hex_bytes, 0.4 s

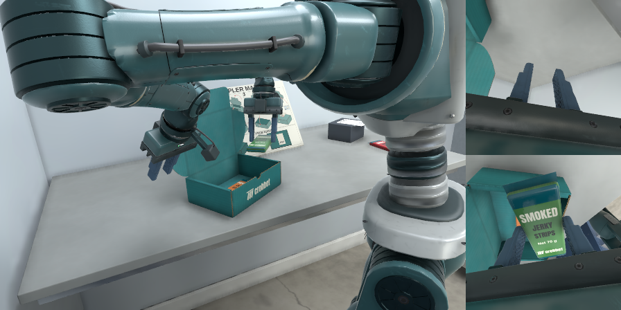R 72 271 918, -8 96 -27, 95 0 -31, 56. L -176 247 637, -44 81 38, -64 1 -77, 30. Base. Camera 421, -2 33 94, 100 7 0

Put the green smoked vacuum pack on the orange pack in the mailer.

56C5EC9708E97F8B18880800800800800800800B96800800800
